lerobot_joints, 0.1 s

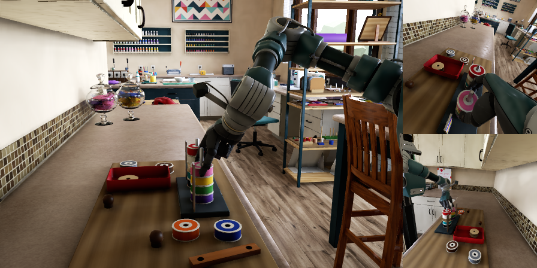R joints 116 16 -117 109 -103 94 -10, 538 -25 111, 38 12 -92, 29 -96 -1, 49, tips 15 13 124, 24 76 125, 6 77 125, -10 43 56, -22 41 51. Torso joints 685. Base. Camera 373 745 366, 21 -95 -22, -98 -21 0
{"j1.pos": 115.7, "j2.pos": 15.8, "j3.pos": -116.6, "j4.pos": 108.7, "j5.pos": -103.3, "j6.pos": 94.3, "j7.pos": -9.6, "grip.pos": 51, "thumb_x.pos": 15.5, "thumb_y.pos": 12.6, "thumb_z.pos": 124.4, "index_x.pos": 23.5, "index_y.pos": 76.3, "index_z.pos": 125.2, "middle_x.pos": 6.2, "middle_y.pos": 76.7, "middle_z.pos": 125.1, "ring_x.pos": -9.9, "ring_y.pos": 42.7, "ring_z.pos": 55.7, "little_x.pos": -21.7, "little_y.pos": 41.4, "little_z.pos": 50.6, "t1.pos": 685.5, "forward.pos": 0.0, "left.pos": 0.0, "turn_left.pos": 0.0}

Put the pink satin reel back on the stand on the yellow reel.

{"j1.pos": 115.9, "j2.pos": 15.8, "j3.pos": -116.4, "j4.pos": 108.6, "j5.pos": -103.1, "j6.pos": 94.4, "j7.pos": -9.9, "grip.pos": 50, "thumb_x.pos": 15.5, "thumb_y.pos": 11.6, "thumb_z.pos": 124.4, "index_x.pos": 23.5, "index_y.pos": 77.3, "index_z.pos": 125.2, "middle_x.pos": 6.2, "middle_y.pos": 77.7, "middle_z.pos": 125.1, "ring_x.pos": -10.0, "ring_y.pos": 42.9, "ring_z.pos": 55.5, "little_x.pos": -21.0, "little_y.pos": 40.6, "little_z.pos": 51.1, "t1.pos": 685.4, "forward.pos": 0.0, "left.pos": 0.0, "turn_left.pos": 0.0}
